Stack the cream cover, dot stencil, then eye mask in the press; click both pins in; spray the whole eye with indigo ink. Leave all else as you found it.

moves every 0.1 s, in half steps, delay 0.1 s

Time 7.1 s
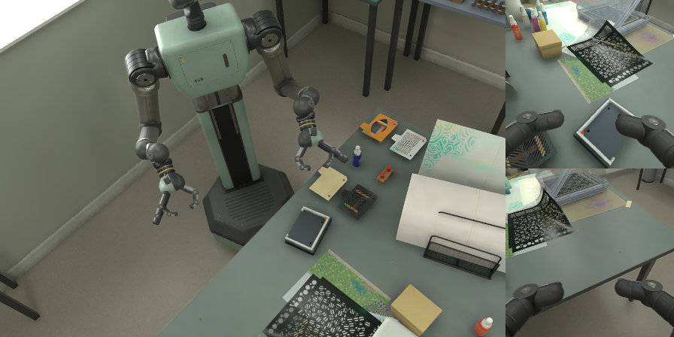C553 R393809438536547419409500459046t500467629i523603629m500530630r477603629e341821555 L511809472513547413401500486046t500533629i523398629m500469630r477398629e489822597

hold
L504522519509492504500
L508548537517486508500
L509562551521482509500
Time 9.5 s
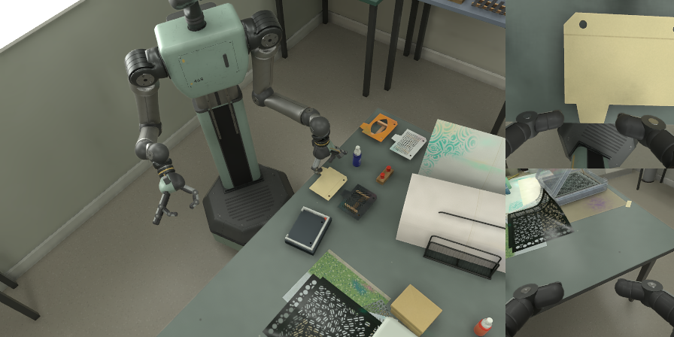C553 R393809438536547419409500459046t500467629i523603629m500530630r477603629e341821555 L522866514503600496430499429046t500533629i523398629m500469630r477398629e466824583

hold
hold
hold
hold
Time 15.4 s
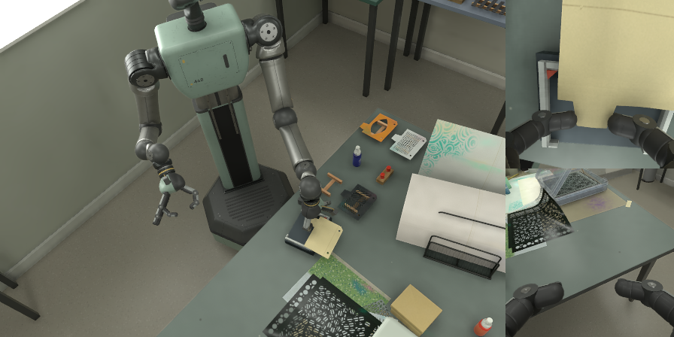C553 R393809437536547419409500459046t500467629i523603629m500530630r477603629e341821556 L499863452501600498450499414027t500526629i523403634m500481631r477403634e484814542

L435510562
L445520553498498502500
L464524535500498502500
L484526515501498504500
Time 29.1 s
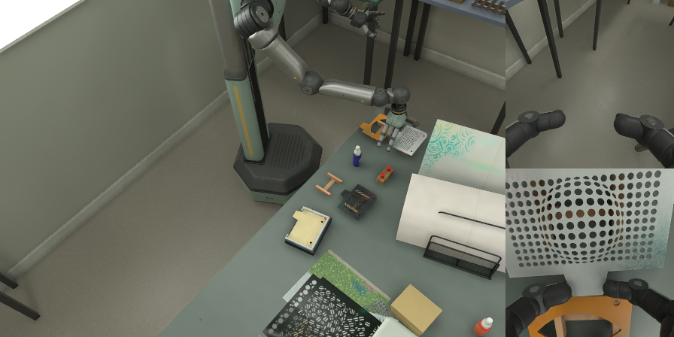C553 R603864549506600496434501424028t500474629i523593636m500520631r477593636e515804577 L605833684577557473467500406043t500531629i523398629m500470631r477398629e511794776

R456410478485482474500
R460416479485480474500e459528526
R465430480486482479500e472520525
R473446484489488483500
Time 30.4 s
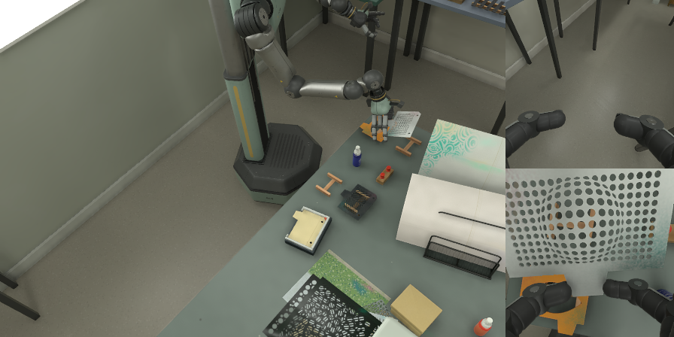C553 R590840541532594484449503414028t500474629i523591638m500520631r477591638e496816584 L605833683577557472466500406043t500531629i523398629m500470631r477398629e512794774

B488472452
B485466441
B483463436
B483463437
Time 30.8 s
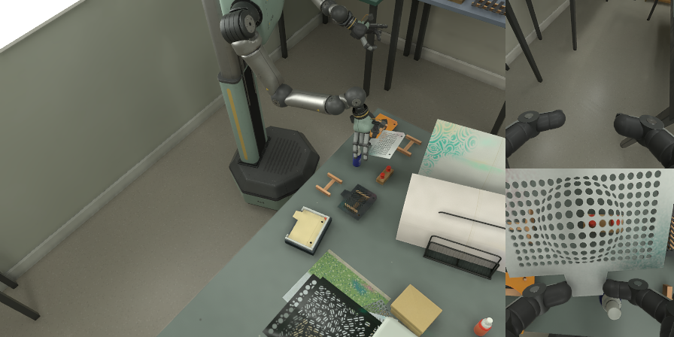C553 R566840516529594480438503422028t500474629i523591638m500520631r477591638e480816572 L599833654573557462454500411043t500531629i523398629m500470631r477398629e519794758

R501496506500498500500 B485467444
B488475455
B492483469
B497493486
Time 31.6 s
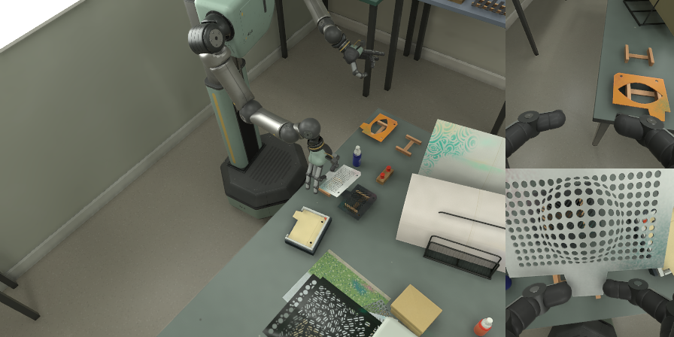C553 R525840485525594476424503435028t500474629i523591638m500520631r477591638e451816557 L583833615564557449437500422043t500531629i523398629m500470631r477398629e525794732

hold
hold
hold
hold
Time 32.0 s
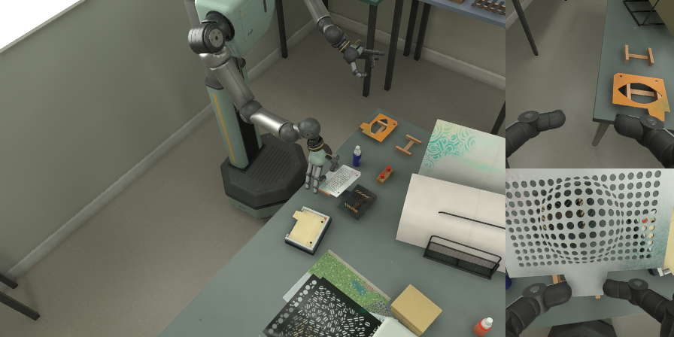C553 R524840485525594476424503435028t500474629i523591638m500520631r477591638e451816557 L583833614564557449437501422043t500531629i523398629m500470631r477398629e525794732

hold
R485512476505494505500
R470526448510486512500
R462536430511484515500
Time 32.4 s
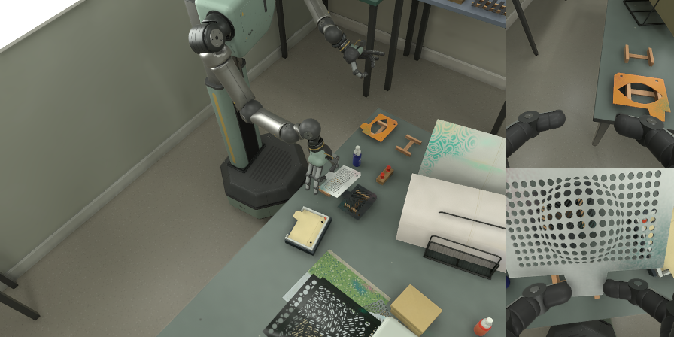C553 R522842482523595479427503432028t500474629i523591638m500520631r477591638e454814554 L583833615564557449437500422043t500531629i523398629m500470631r477398629e525794732

R458540423511484517500t500502500m500496498
R454540420511482517500
R456540421511482517500
R458540423511484517500
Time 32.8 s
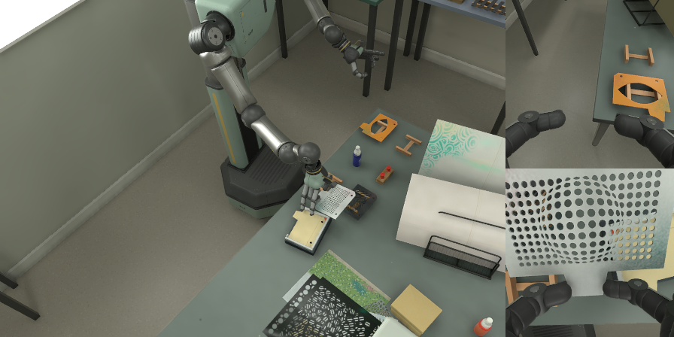C553 R513852465513599490436500423028t500474629i523591638m500519630r477591638e454806537 L583833614564557449437500422043t500531629i523398629m500470631r477398629e525794732

R459538425511484515500
R466534439510486512500
R473526457508488512500e501430431
R484512480e503454460
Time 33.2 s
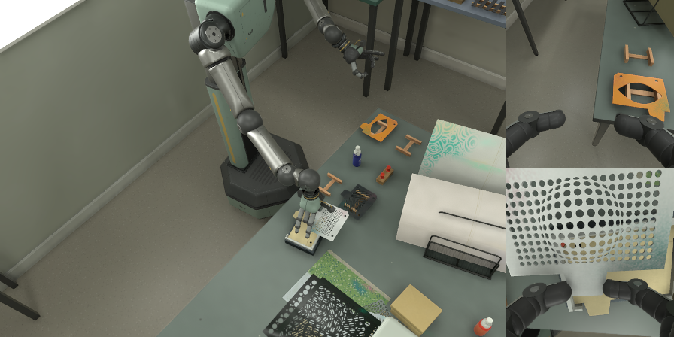C553 R506859451503600498445500417027t500474630i523591638m500519630r477591638e452795522 L583833614564557449437501422043t500531629i523398629m500470631r477398629e525794732

R493500496e501484488
Re502500500
hold
R495498505500500500500
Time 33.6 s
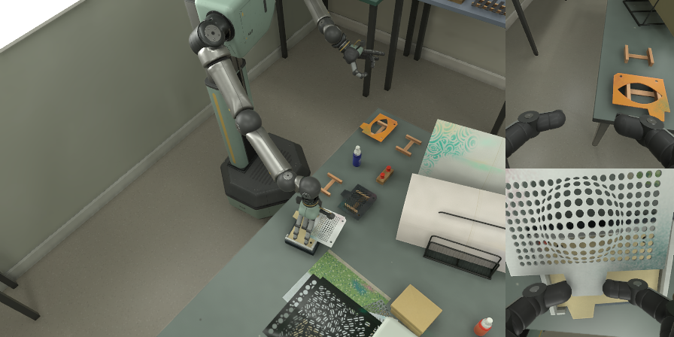C553 R504861448500600500447500415027t500474630i523591638m500519630r477591638e452789518 L583833614564557449437501422043t500531629i523398629m500470631r477398629e525794732

R471502510502500500500
R447504517504498501500
R430506521505496503500
R425508522507498506500
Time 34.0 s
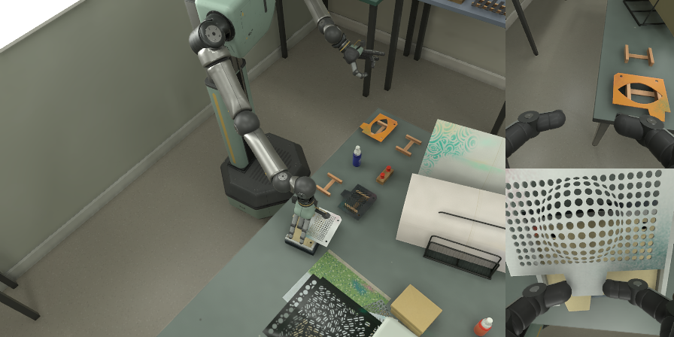C553 R496862450499600502448501415027t500474630i523591638m500519630r477591638e448796522 L583833614564557449437501422043t500531629i523398629m500470631r477398629e525794732

R437516517507498506500
R459524511505498505500
R480524508503500505500
R493520503503500505500
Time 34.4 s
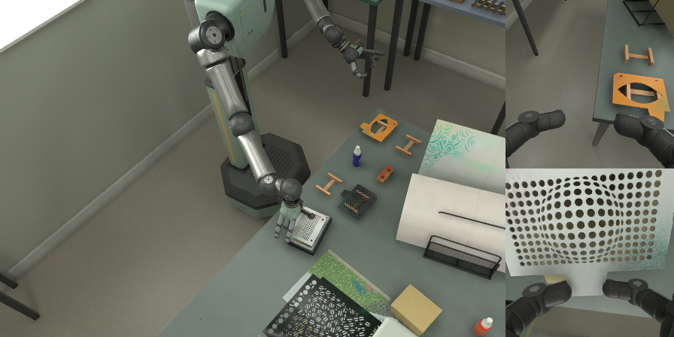C553 R485867453495600506449503414027t500474630i523591638m500519630r477591638e444799523 L583833614564557449437501422043t500531629i523398629m500470631r477398629e525794732

R500510500
R502502498
R502502500498500498500
R500502502495500495500
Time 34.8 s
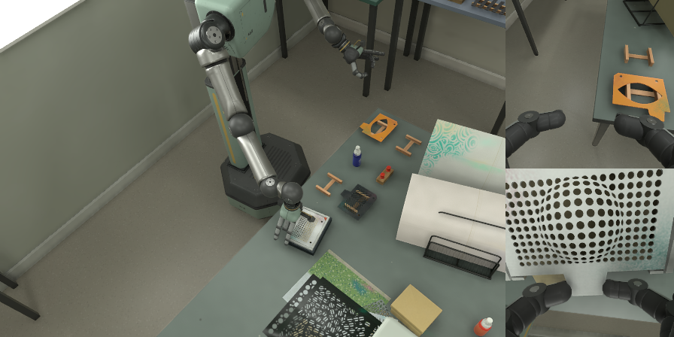C553 R485869453494600507449503414027t500474630i523591638m500519630r477591638e444798522 L583833614564557449437501422043t500531629i523398629m500470631r477398629e525794732

R499504504495500495500
R497504503497500495500m500498499
Rt500501500m500499500
Rt500499500m500501500
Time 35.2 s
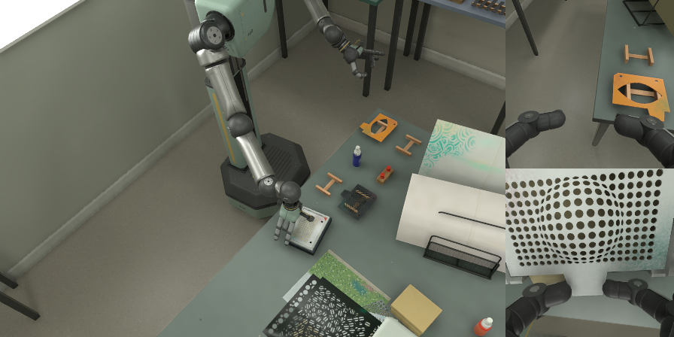C553 R485870453497600504449502414027t500474630i523591638m500519630r477591638e442800524 L583833614564557449437501422043t500531629i523398629m500470631r477398629e525794732

hold
R500498502t500498500m500502500
Rt500498500
Rt500496500m500504500
Rt500494500i500504498m500508500r500504498
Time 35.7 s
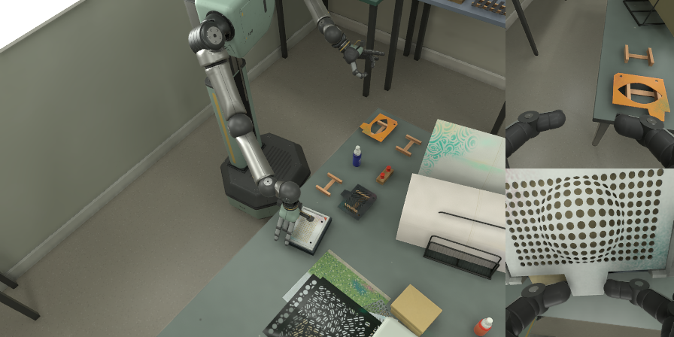C553 R485871453497600504449502414030t500473630i523591638m500521631r477591638e442800524 L583833614564557449437501422043t500531629i523398629m500470631r477398629e525794732

Rt500495500i500508495m500508500r500508495
Rt500498500i500508494r500508494
Ri500506495r500506495
Ri500504496r500504496
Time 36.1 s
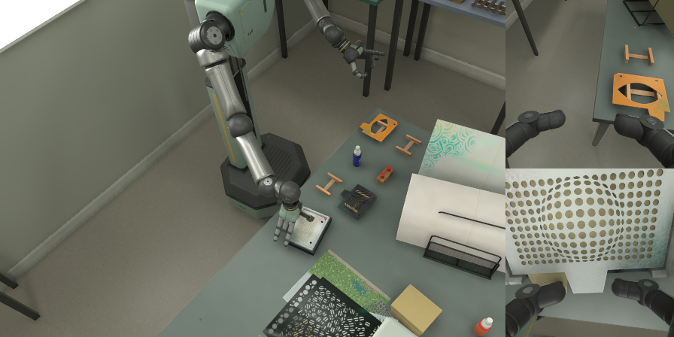C553 R485870453497600504449502414042t500468629i523598633m500528631r477598633e442800524 L583833614564557449437501422043t500531629i523398629m500470631r477398629e525794732

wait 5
R500498502r500506494
hold
hold
R495472511495504493500t500499500m500501500r500504496
R491448523488506487500m500502500
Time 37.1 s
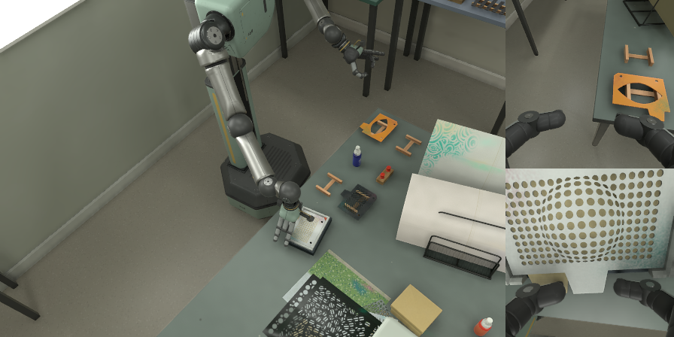C553 R485870453498600504449502414043t500469629i523598633m500529631r477599632e442800524 L583833614564557449437501422043t500531629i523398629m500470631r477398629e525794732

R491448531483510484500
R499456533480514479500m500501500
R503462531477516476500
R506466528477518474500r500504496
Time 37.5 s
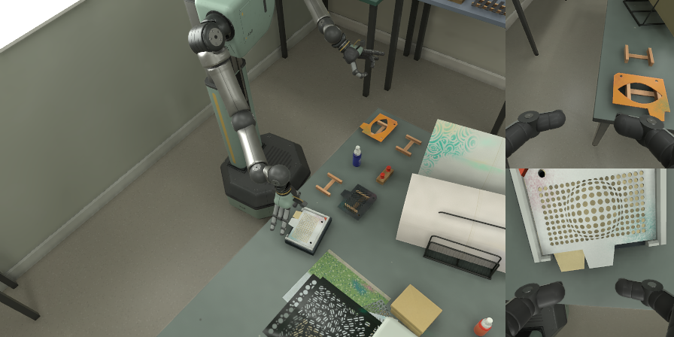C553 R485859459512599489441499419045t500468629i523598633m500531631r477598633e444811539 L583833614564557449437501422043t500531629i523398629m500470631r477398629e525794732

R506468528477516474500
R506468528477516476500
R507468526475516474500e445528555
R509468526475516474500r500504496
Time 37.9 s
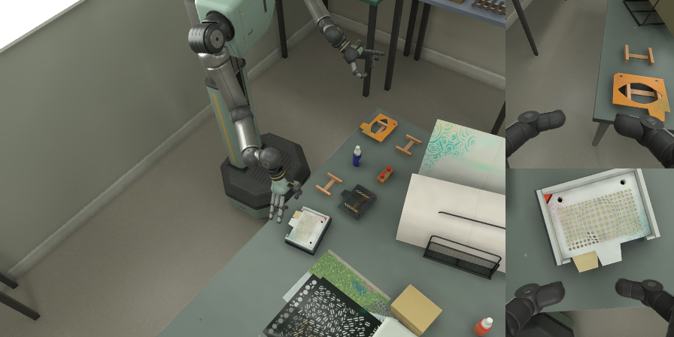C553 R487852465528591469431497428045t500468629i523598633m500531631r477598633e441819556 L583833614564557449437501422043t500531629i523398629m500470631r477398629e525794732

R509468526477514474500
R509470524478514477500
R505482515487508485500
Rr500506494
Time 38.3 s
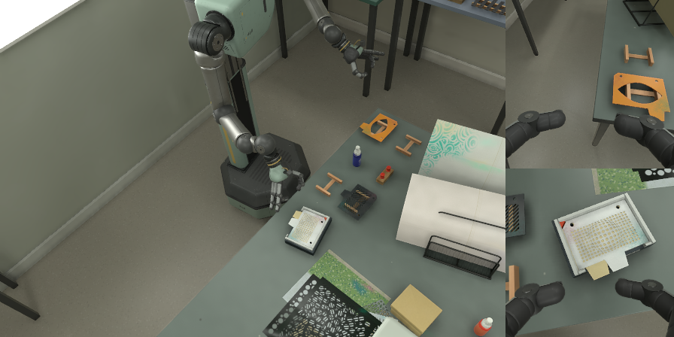C553 R489845470538579452423498436045t500468629i523598633m500531631r477598633e421823566 L583833614564557449437501422043t500531629i523398629m500470631r477398629e525794732

hold
Rr500504496
Rr500504496
R498498502
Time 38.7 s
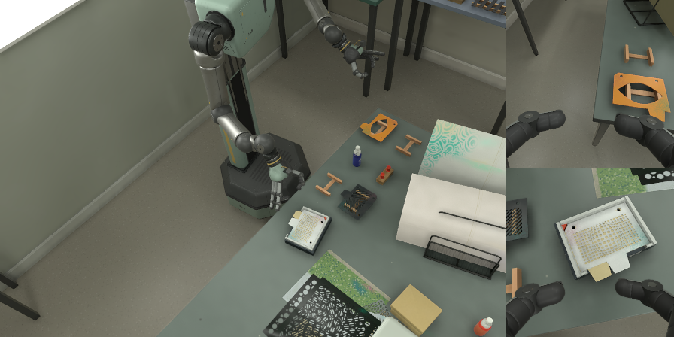C553 R490845470539578451423499436045t500468629i523598633m500531631r477599633e418823567 L583833614564557449437500422043t500531629i523398629m500470631r477398629e525794732

Rr500504496 B501501504
B505505516
B511510533
B516515548
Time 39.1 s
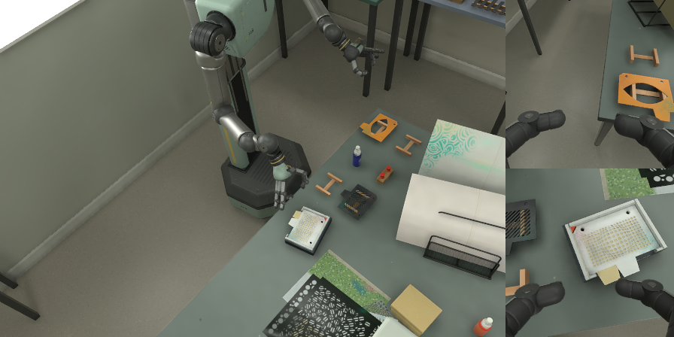C553 R496845472541578453425499433045t500468629i523598633m500531631r477598633e421823566 L585833619566557451440501420043t500531629i523398629m500470631r477398629e524794734

Rr500504496 B519518559
B520520564
B520520565
B519519560
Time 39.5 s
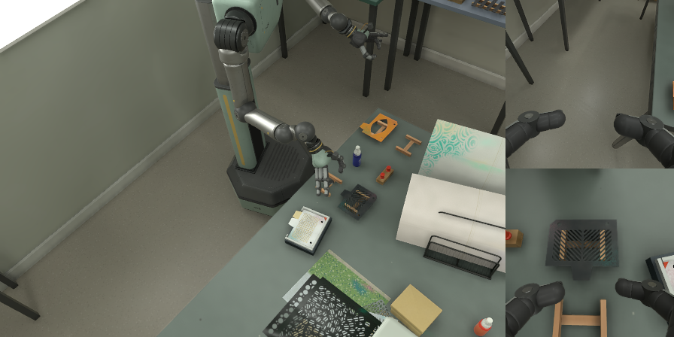C553 R538845487549578461439499421045t500468629i523598633m500531631r477598633e444823566 L598833648573557464455501410043t500531629i523398629m500470631r477398629e518794749

Rr500504496 B516515549
B511511534
B505505518
hold
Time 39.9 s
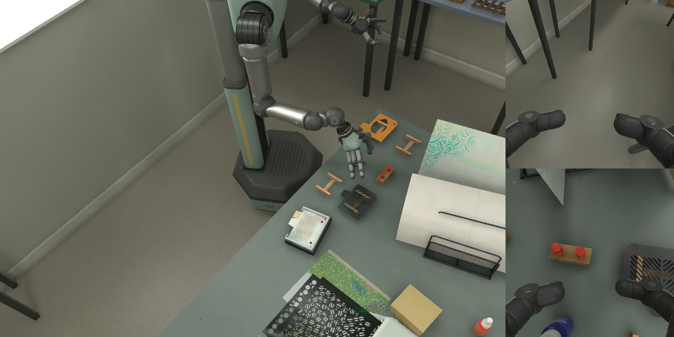C553 R566845504553578467450498414045t500468629i523598633m500531631r477598633e464823570 L604833672578557474468500405043t500531629i523398629m500470631r477398629e510794762

Rr500504496
hold
hold
hold
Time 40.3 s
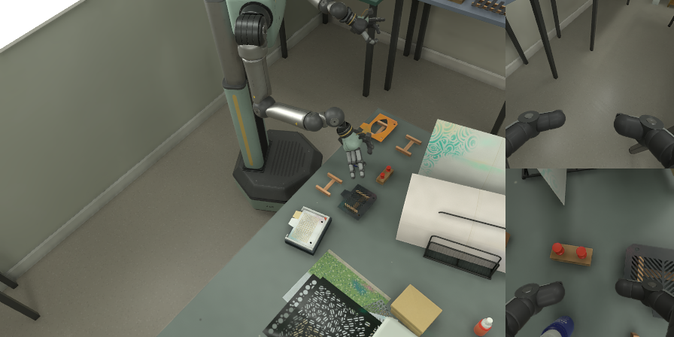C553 R565845504554578468450499414045t500468629i523598633m500531631r477597634e465823570 L603833671578557474468501405043t500531629i523398629m500470631r477398629e509794762

hold
Rr500504496
hold
hold
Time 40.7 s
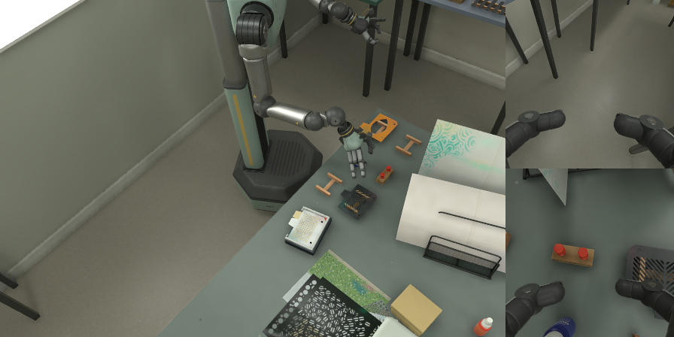C553 R566845504554578468450499413045t500468629i523598633m500531631r477597634e465823570 L604833672578557474468500405043t500531629i523398629m500470631r477398629e509794762

R499494504
R502476527499500496500r500504497
R504456556500500492500
R505450581498496489500
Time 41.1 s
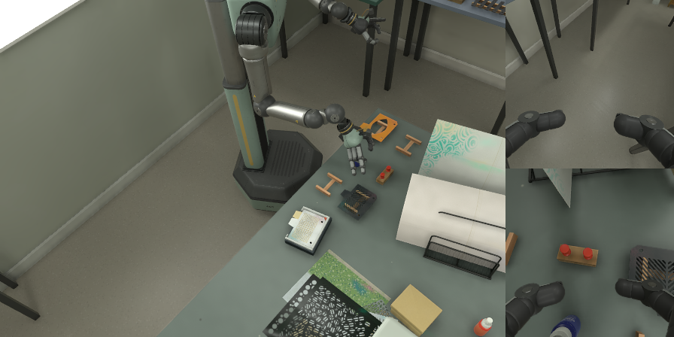C553 R566842508555577467450499413045t500468629i523598633m500531631r477598634e465824572 L604833671578557474468501405043t500531629i523398629m500470631r477398629e509794762

R508454594495490487500r500504496e454500523
R508468602495482485500e432496503
R508484604495476485500r500504497e422492493
R510500605495474487500
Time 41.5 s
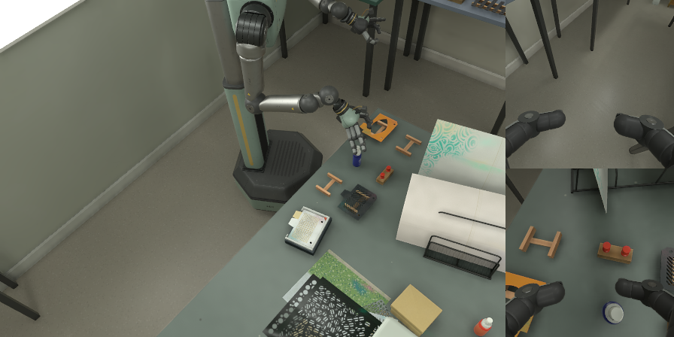C553 R568833529565570471458501409045t500468629i523598633m500531631r477599632e456824577 L604833672578557474468500405043t500531629i523398629m500470631r477398629e509794762

R510512605498478489500
R511528599505488503500
R512540585513500517500
R511544564517510526500
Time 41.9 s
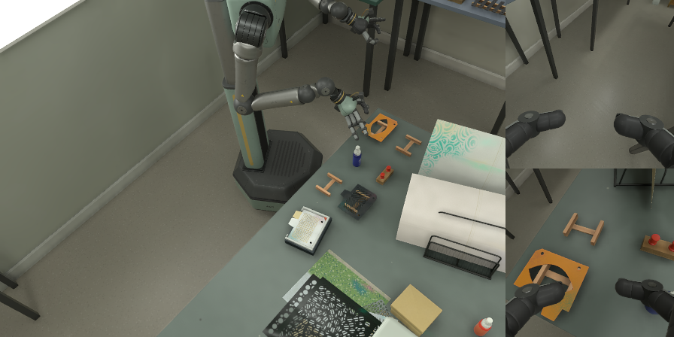C553 R571837552569569480470503405045t500468629i523598633m500531631r477603629e444822575 L603833672578557474468501405043t500531629i523398629m500470631r477398629e509794762

R505544544518516531500
R504540529516518530500
R503538523516518528500
R502536519516518528500
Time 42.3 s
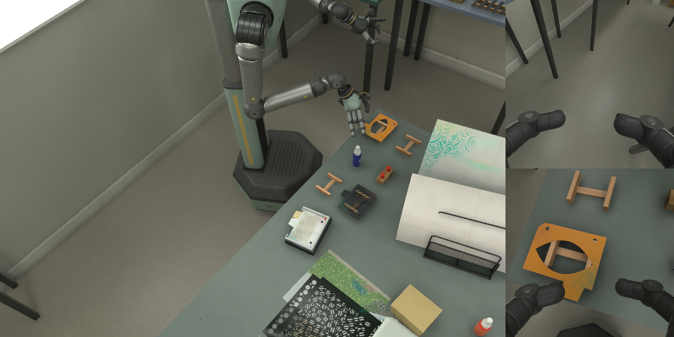C553 R572847561550585483458507410045t500468629i523598633m500531631r477603629e454823568 L604833671578557474468500405043t500531629i523398629m500470631r477398629e509794762

R502536519516518530500
R504536517516518530500
R503536515516518530500
R503536515514518530500
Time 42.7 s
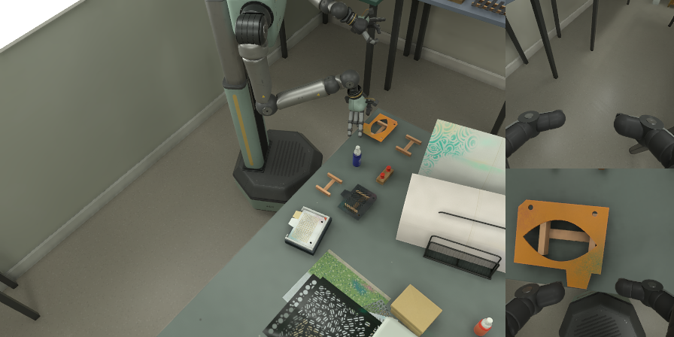C553 R573857565525596490442506418045t500468629i523598633m500531631r477603629e471824573 L604833672578557474468500405043t500531629i523398629m500470631r477398629e509794762

R503538515516520530500
R503538515516520528500
R503534515513516525500
R500520508507510516500
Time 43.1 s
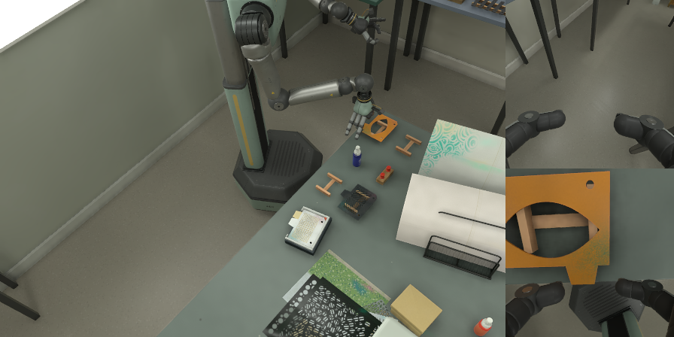C553 R574865569505600498432502427045t500468629i523598633m500531631r477603629e480823577 L604833672578557474468500405043t500531629i523398629m500470631r477398629e509794762

hold
hold
hold
hold
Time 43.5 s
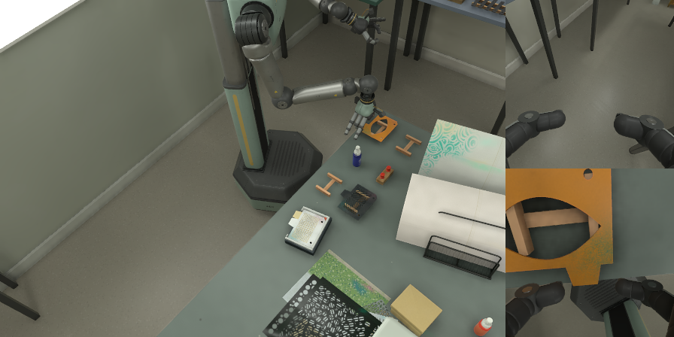C553 R574867570500600500429500429045t500468629i523598633m500531631r477603629e484822578 L604833672578557474468500405043t500531629i523398629m500470631r477398629e509794762

hold
R499500496
hold
hold
hold
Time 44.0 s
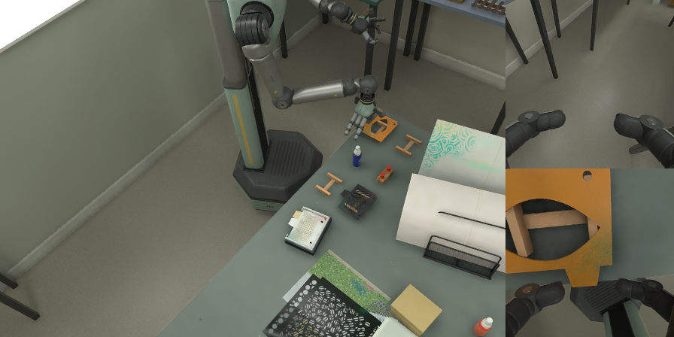C553 R574867569500600499430500429045t500468629i523598633m500531631r477603629e484822578 L604833672578557474468500405043t500531629i523398629m500470631r477398629e509794762

R496520507502498500500
R495536515502496500500
R495532511
R497520503
